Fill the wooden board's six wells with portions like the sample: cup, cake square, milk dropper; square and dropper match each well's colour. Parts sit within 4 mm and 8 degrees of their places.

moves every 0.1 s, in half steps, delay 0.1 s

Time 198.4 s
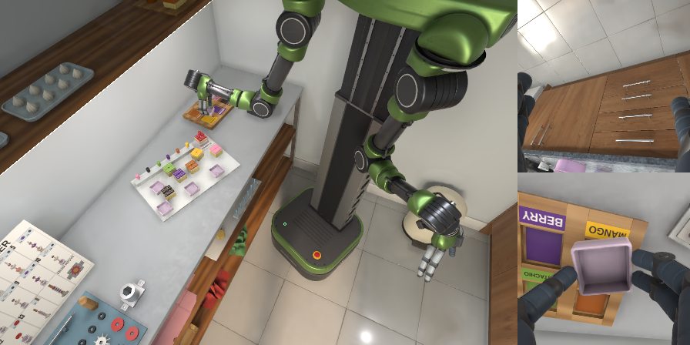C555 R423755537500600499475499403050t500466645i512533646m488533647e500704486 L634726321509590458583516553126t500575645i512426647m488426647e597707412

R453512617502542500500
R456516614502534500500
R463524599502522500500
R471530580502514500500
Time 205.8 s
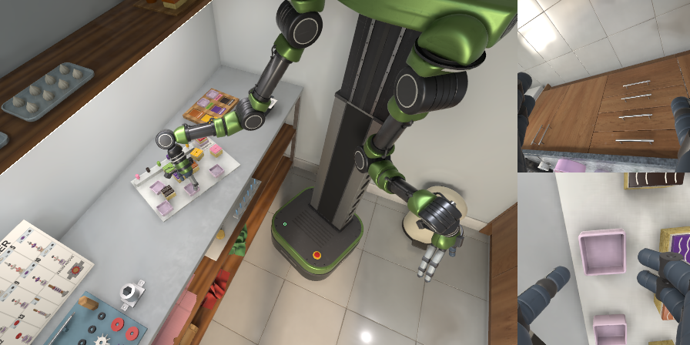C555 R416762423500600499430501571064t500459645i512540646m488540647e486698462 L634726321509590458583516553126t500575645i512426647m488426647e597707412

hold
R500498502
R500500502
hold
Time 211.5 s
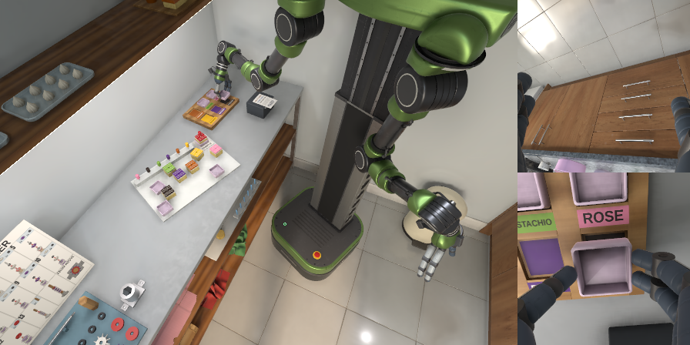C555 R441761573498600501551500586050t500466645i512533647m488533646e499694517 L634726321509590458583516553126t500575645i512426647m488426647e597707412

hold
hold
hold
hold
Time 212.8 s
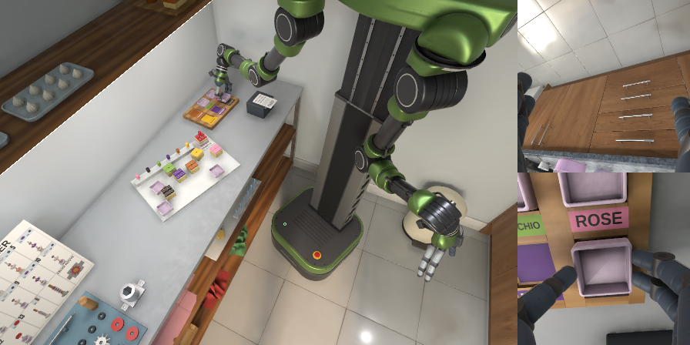C555 R441765574500600500550500586050t500466645i512533647m488533646e497692519 L634726321509590458583516553126t500575645i512426647m488426647e597707412

R503504496
R503508496500502500500
R502510498
R502510498
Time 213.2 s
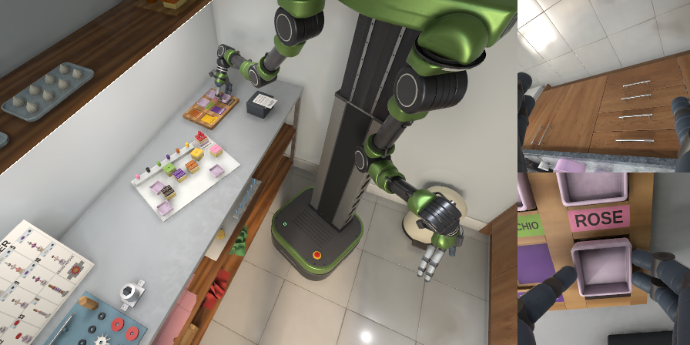C555 R441766574500600500551500586050t500466645i512533647m488533646e498693519 L634726321509590458583516553126t500575645i512426647m488426647e597707412

R502510500
R502510498t500503500i500497499m500497500
Rt500501500i500499500m500499500
R500502498t500499500i500501500m500501500
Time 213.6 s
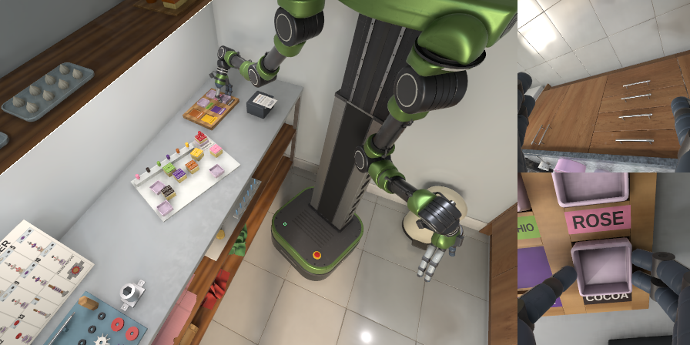C555 R441768574501600500552500586051t500465645i512533647m488533647e497692520 L634726321509590458583516553126t500575645i512426647m488426647e597707412

Rt500498500i500503500m500502500
Rt500497500i500504500m500504500
Rt500496500i500504500m500504500
hold
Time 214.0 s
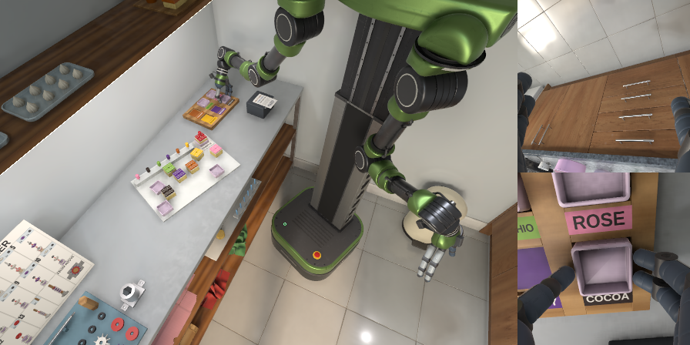C555 R441769573501600500552500586056t500463645i512536647m488536647e497692520 L634726321509590458583516553126t500575645i512426647m488426647e597707412

Ri500502500m500502500
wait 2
R503478493
R502462480t500498500i500501500m500502500
R502454447
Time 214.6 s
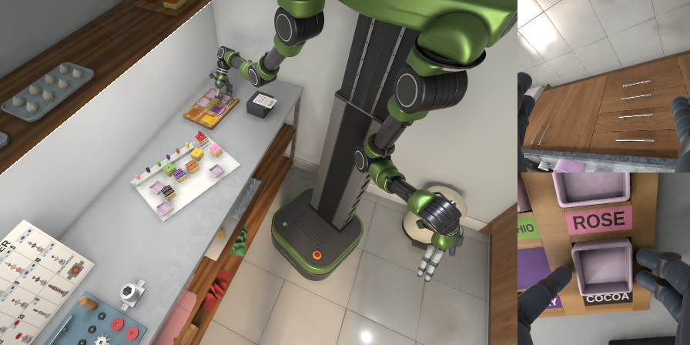C555 R441768573501600500552500586061t500461645i512539647m488538647e497692519 L634726321509590458583516553126t500575645i512426647m488426647e597707412

R502462413500502500500i500501500
R504472383500504500500i500501500
R503480368500506500500
R504488362500508500500
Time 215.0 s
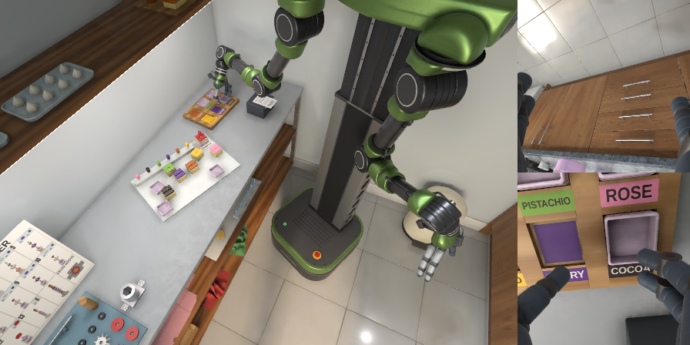C555 R441761561500600500552500585064t500459645i512539647m488540647e503700508 L634726321509590458583516553126t500575645i512426647m488426647e597707412

R502492362498510500500
R502494362498510502500
R502496364498510502500 L502500500
R504498362500510500500
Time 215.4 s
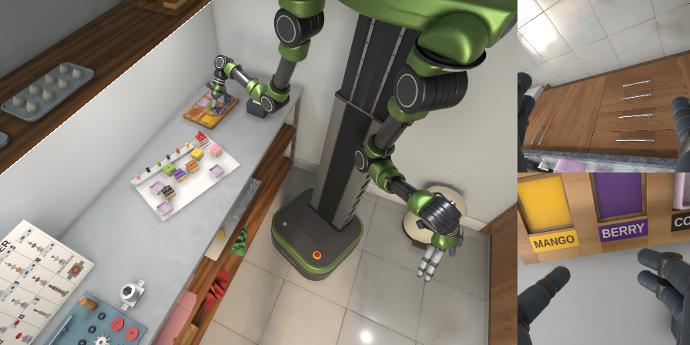C555 R441759538500600500557500582064t500459645i512540647m488540647e512706491 L634726321509590458583516553126t500575645i512426647m488426647e597707412

R504498362500512500500
R504498362500512500500
R503500364498510502500
R503500364498510502500
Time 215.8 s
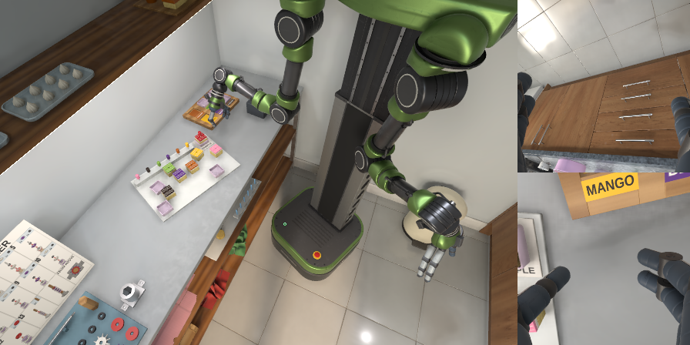C555 R442759514501600501562499578064t500459645i512540647m488540647e523709479 L634726321509590458583516553126t500575645i512426647m488426647e597707412

R503500364498510502500
R503500364498510500500
R502500364498510500500
R502500364500510500500
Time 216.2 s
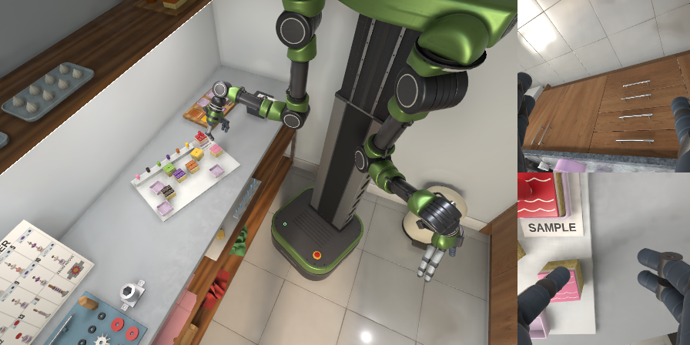C555 R442759491500600500567500575064t500459645i512540647m488540647e533709473 L634726321509590458583516553126t500575645i512426647m488426647e597707412

R502500364500510502500
R503502368498508502500
R503504376498506502500
R502506393
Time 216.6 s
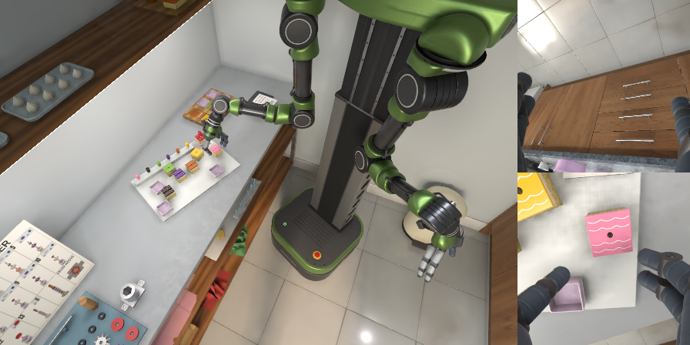C555 R442759468500600501571499571064t500459645i512540647m488540647e540709474 L634726321509590458583516553126t500575645i512426647m488426647e597707412

R503506409
R501508431
R501510451
R501508472
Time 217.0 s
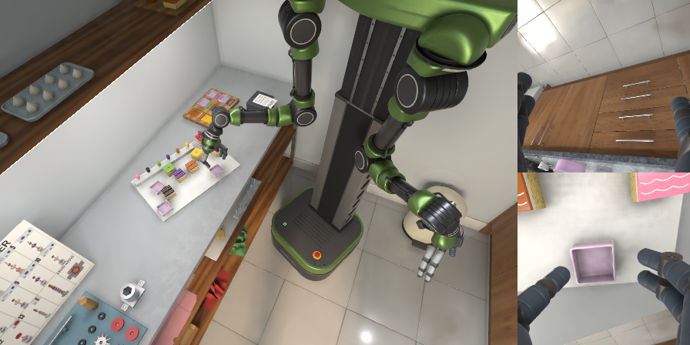C555 R442761451500600501572499570064t500459645i512540647m488540647e539709477 L634726321509590458583516553126t500575645i512426647m488426647e597707412

hold
hold
hold
hold
R500498502500502500500
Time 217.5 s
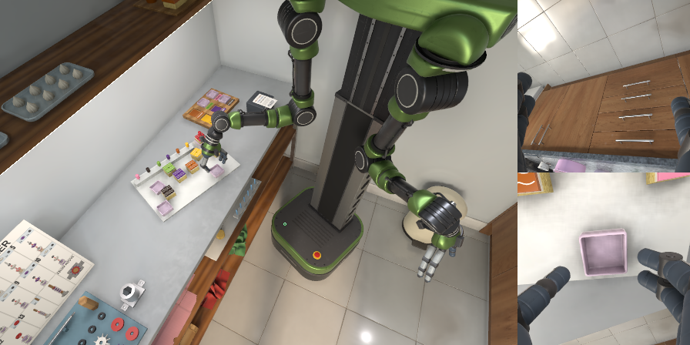C555 R442762447500600500572500570064t500459645i512540647m488540647e539709477 L634726321509590458583516553126t500575645i512426647m488426647e597707412

R502506502
R501518504
R503532505
R501540504
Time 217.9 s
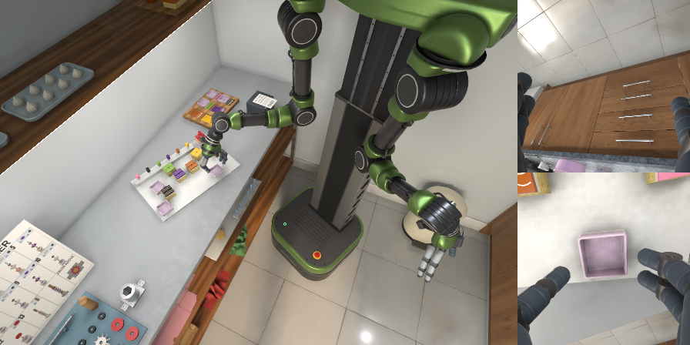C555 R442763447500600500572500569064t500459645i512540647m488540647e539709477 L634726321509590458583516553126t500575645i512426647m488426647e597707412

R502538502t500505500i500495500m500495500
R500532500
R500522500t500505500i500495500m500495500
Rt500505500i500495500m500495500
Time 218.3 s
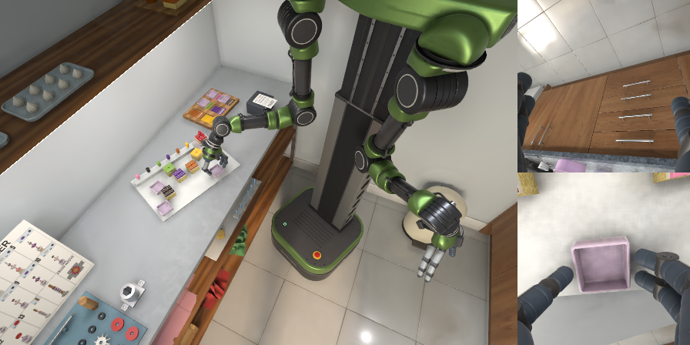C555 R442770447500600500572500569056t500463645i512536647m488536647e539709477 L634726321509590458583516553126t500575645i512426647m488426647e597707412

Rt500505500i500495500m500495500
Rt500502500i500498500m500498500
Rt500504499i500497499m500497499
hold
Rt500505499i500496499m500496499
R502496502
R501478504
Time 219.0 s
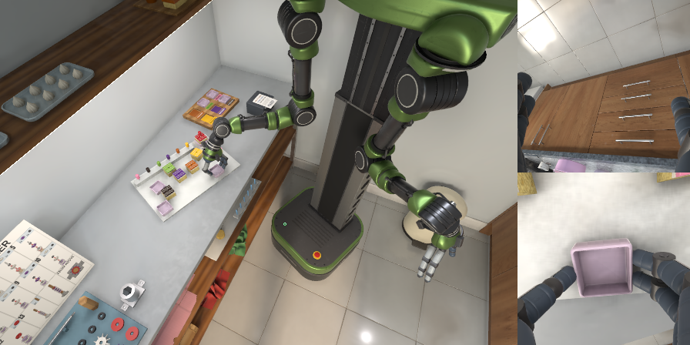C555 R442771447500600500572500569051t500466645i512533646m488534646e539709477 L634726321509590458583516553126t500575645i512426647m488426647e597707412

R500456512
R497440538500498500500
R493436570500496500500
R491448602500494500500
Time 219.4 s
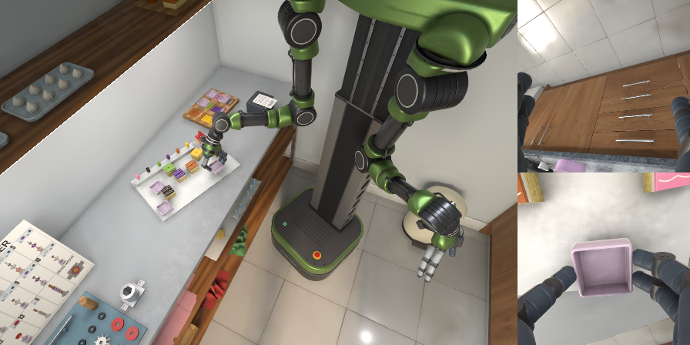C555 R442764451500600500572500569051t500466645i512533646m488534646e539709477 L634726321509590458583516553126t500575645i512426647m488426647e597707412

R487462622500492500500
R487480632500490500500
R486490636500490500500
R486496636500490500500
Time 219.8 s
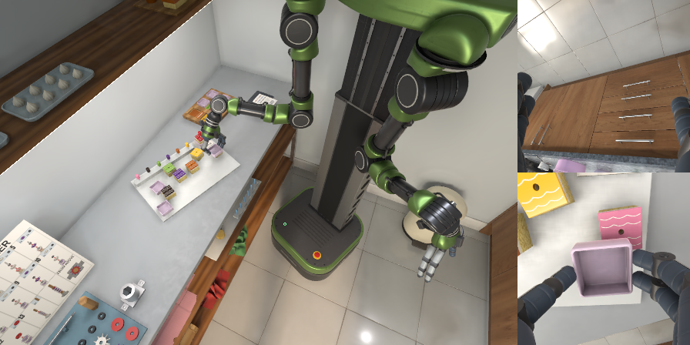C555 R440758471500600499569501573051t500466645i512533646m488534646e538709474 L634726321509590458583516553126t500575645i512426647m488426647e597707412

R484498635502490500500
R484500635502488500500
R486500636502488498500
R486500636500488498500
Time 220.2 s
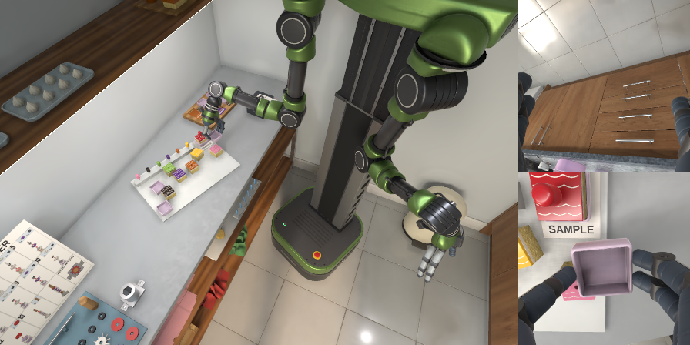C555 R437758494500600499564501577051t500466645i512533646m488534646e529709474 L634726321509590458583516553126t500575645i512426647m488426647e597707412

R486498636502490500500
R486500636502490500500
R486500636502490500500
R486502636500488500500
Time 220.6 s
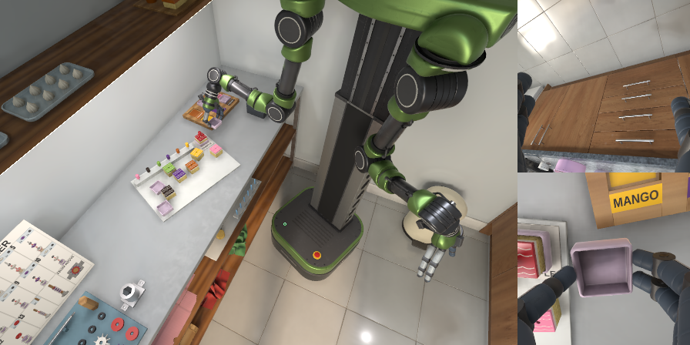C555 R434758517500600499559501581051t500466645i512533646m488534646e517708482 L634726321509590458583516553126t500575645i512426647m488426647e597707412

R487504634500488500500
R488508628502490500500
R489510620502494500500
R490514604502496500500
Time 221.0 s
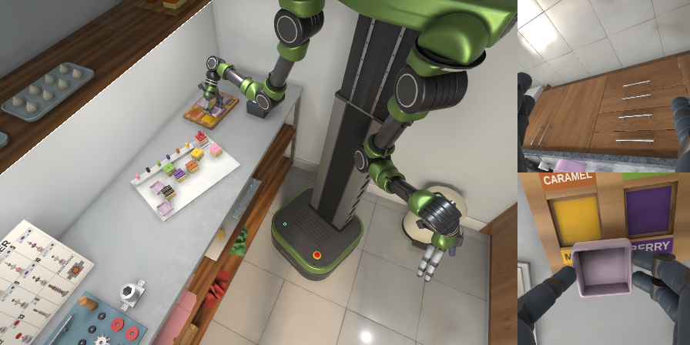C555 R432759540500600499553501585051t500466645i512533646m488534646e506704495 L634726321509590458583516553126t500575645i512426647m488426647e597707412

R494518586
R495524558
R500526535
R499518514
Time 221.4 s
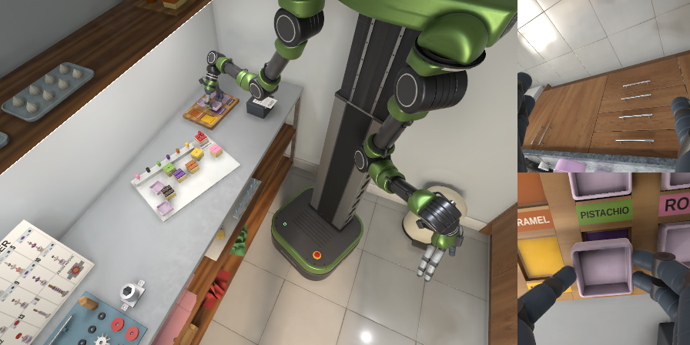C555 R430763554500600499552501585051t500466645i512533646m488534646e499699506 L634726321509590458583516553126t500575645i512426647m488426647e597707412

hold
hold
hold
R502500500
R502502500500498500500
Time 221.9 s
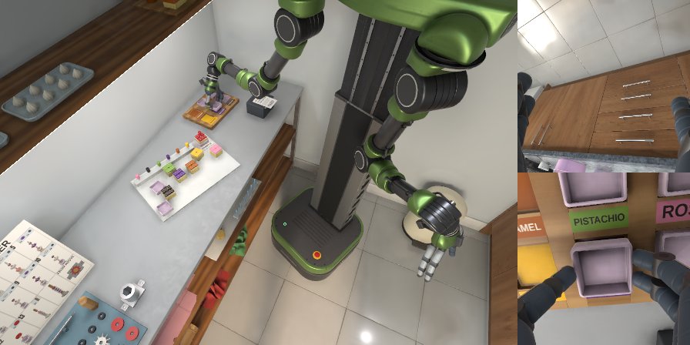C555 R430765555500600500552500585051t500466645i512533646m488534646e498698508 L634726321509590458583516553126t500575645i512426647m488426647e597707412

R504506499
R504508499
R504510499
R502510498
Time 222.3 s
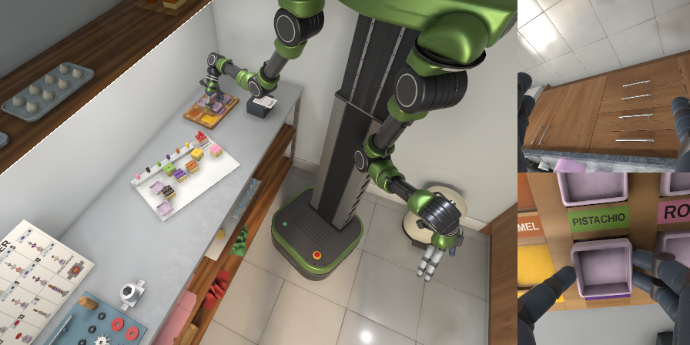C555 R430766555500600500552500586051t500466645i512533646m488534646e497698508 L634726321509590458583516553126t500575645i512426647m488426647e597707412

R502510498
R502510498
R502510498t500504500i500497500m500497500
Rt500501500i500499500m500499500
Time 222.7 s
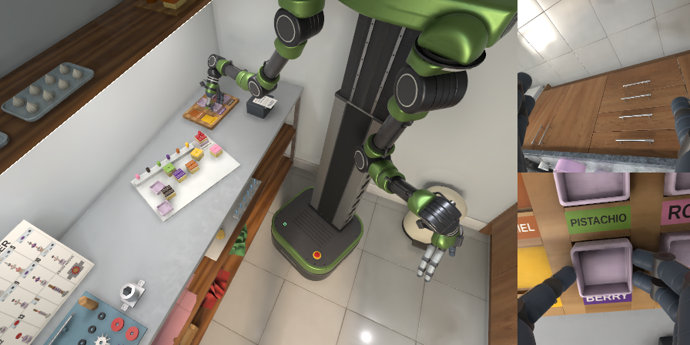C555 R431768555500600500551500586051t500466645i512533646m488534646e497698508 L634726321509590458583516553126t500575645i512426647m488426647e597707412

Rt500499500i500501500m500501500
Rt500498500i500502500m500502500
Rt500497500i500504500m500504500
Rt500496500i500504500m500504500
hold
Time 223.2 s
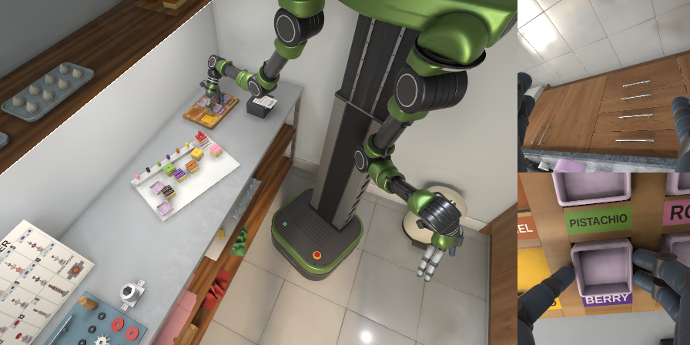C555 R431769555500600500551500586055t500464645i512535646m488536646e497698508 L634726321509590458583516553126t500575645i512426647m488426647e597707412

hold
hold
Ri500501500
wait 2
R502476498t500498500i500501500m500502500
R499454494
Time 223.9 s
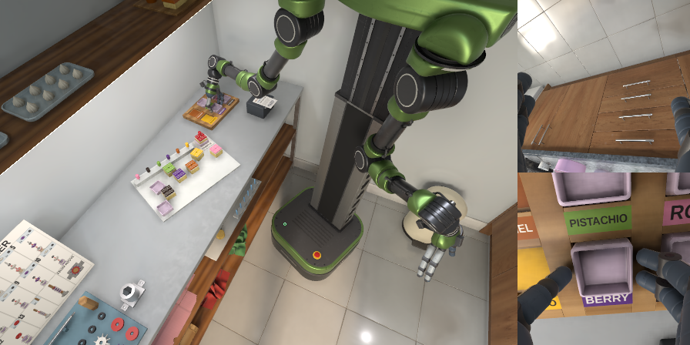C555 R431769555500600500551500586061t500461645i512539646m488538646e497698508 L634726321509590458583516553126t500575645i512426647m488426647e597707412

R493430470i500501500
R487420442
R480428411500502500500
R474442389
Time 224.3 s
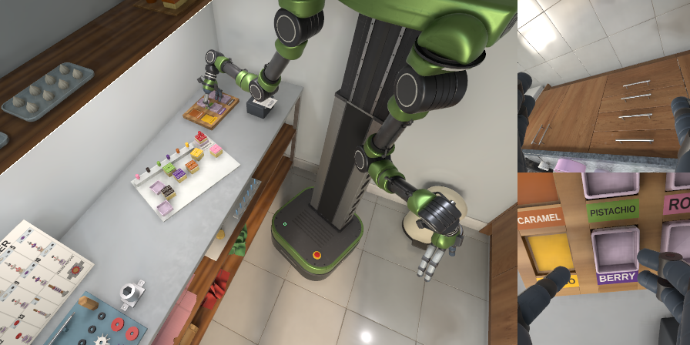C555 R429758550500600500552500586064t500459645i512539646m488540646e499700505 L634726321509590458583516553126t500575645i512426647m488426647e597707412

R471460374498504500500
R468470370498506500500
R468480368498508500500
R468486368500508500500
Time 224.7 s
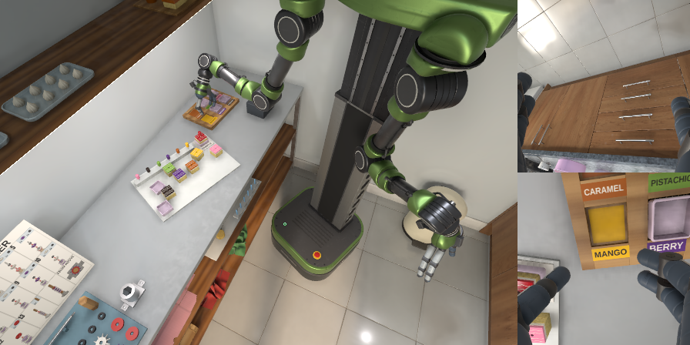C555 R424751529500600500554500584064t500459645i512539646m488540646e502703495 L634726321509590458583516553126t500575645i512426647m488426647e597707412

R468492368500508500500
R468496368500508500500
R468498368
R468498368498508502500
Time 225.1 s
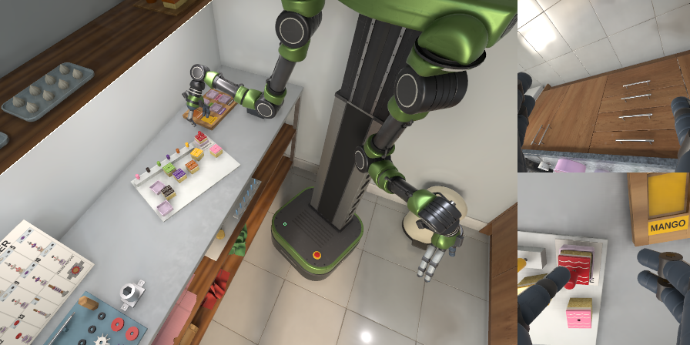C555 R418750506501600501558499581064t500459645i512539646m488540646e505706486 L634726321509590458583516553126t500575645i512426647m488426647e597707412

R468498368498508502500
R470498368498508502500
R468498368500508502500
R468498370500508502500
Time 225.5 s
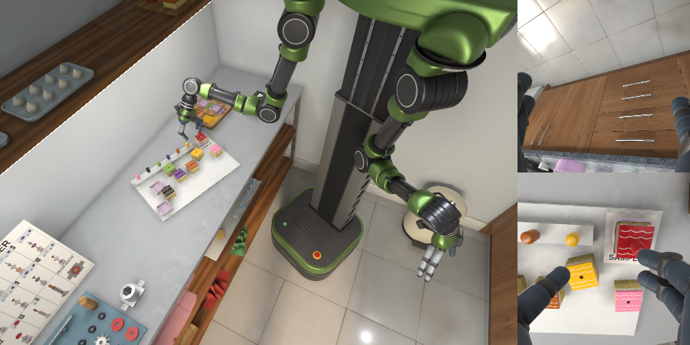C555 R412750483501600500561500579064t500459645i512539646m488540646e506707480 L634726321509590458583516553126t500575645i512426647m488426647e597707412

R468498370500508500500
R468498370498508500500
R468498368498506500500
R468498368498508502500
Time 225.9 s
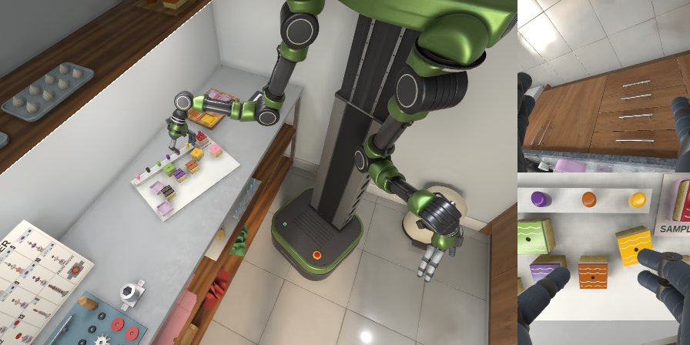C555 R406750461501600500565499576064t500459645i512539646m488540646e503706475 L634726321509590458583516553126t500575645i512426647m488426647e597707412

R468498368500508502500
R470498368500508502500
R470500368500506502500
R470502370500506502500
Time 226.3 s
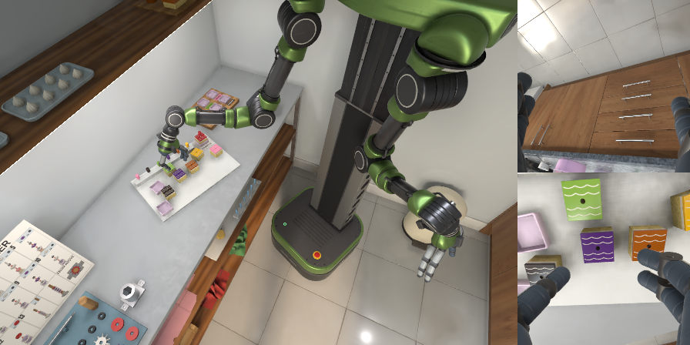C555 R400750438501600500569499573064t500459645i512539646m488540646e497704469 L634726321509590458583516553126t500575645i512426647m488426647e597707412

R468508370500506502500
R467512372498506500500
R471520376498506500500
R473526385
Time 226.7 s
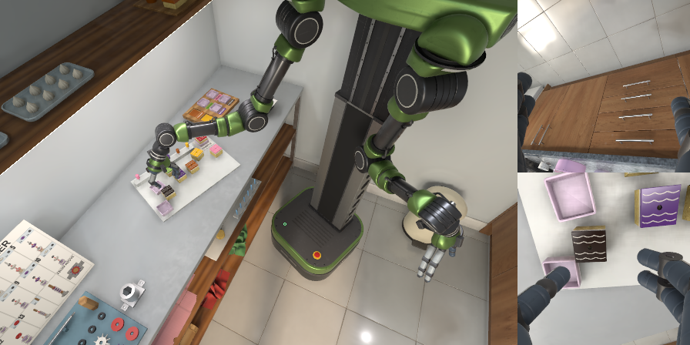C555 R394751416501600500571499570064t500459645i512539646m488540646e488699460 L634726321509590458583516553126t500575645i512426647m488426647e597707412

R478534404
R484538426
R491540451
R495536473
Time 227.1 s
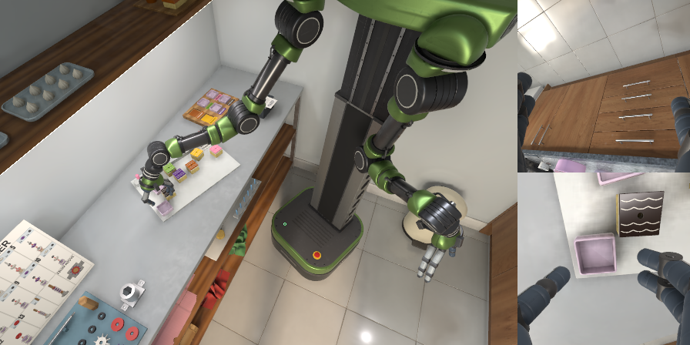C555 R390758399501600500572499569064t500459645i512539646m488540646e480693451 L634726321509590458583516553126t500575645i512426647m488426647e597707412

R498524489
hold
hold
hold
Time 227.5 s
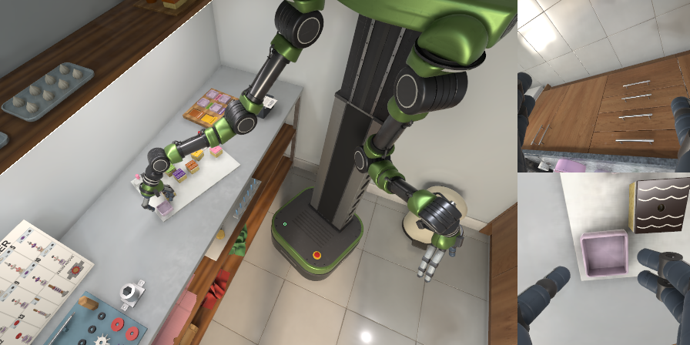C555 R390762397501600500572500569064t500459645i512539646m488540646e478690449 L634726321509590458583516553126t500575645i512426647m488426647e597707412

hold
hold
hold
R504498503
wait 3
R504512503
R504524503
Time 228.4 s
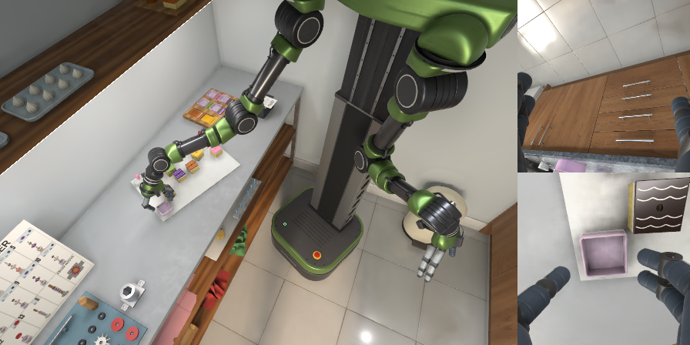C555 R390762397500600500572500569064t500459645i512539646m488540646e478691449 L634726321509590458583516553126t500575645i512426647m488426647e597707412

R504536503
R502538502500502502500t500504500i500496500m500496500
R502534502t500505500i500495500m500495500
R502526500t500505500i500495500m500495500
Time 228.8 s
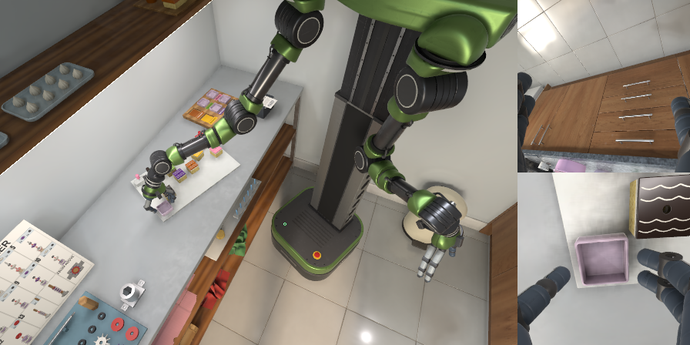C555 R390767397501600500572500569063t500460645i512539646m488539646e477690448 L634726321509590458583516553126t500575645i512426647m488426647e597707412

R502514500t500505500i500495500m500495500
Rt500505500i500495500m500495500
Rt500501500i500499500m500499500
Rt500503500i500498500m500498500
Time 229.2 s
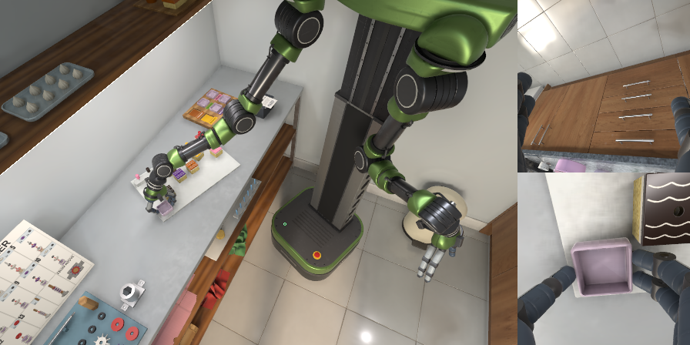C555 R390771397500600500573500569052t500465645i512534647m488534647e476689448 L634726321509590458583516553126t500575645i512426647m488426647e597707412

Rt500504500i500497500m500497500
R502496500t500505499i500496499m500496499
R502476502t500505499i500495499
R502450502
R501414504500498500500m500496500
R503388505
